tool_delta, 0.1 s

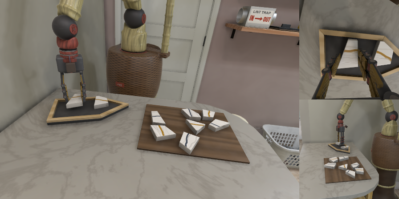R -290 368 651, 0 100 0, 91 0 41, 49. Base. Camera 432, 4 48 88, 100 -9 0

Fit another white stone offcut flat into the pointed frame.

R499500510500500500494 B500500500
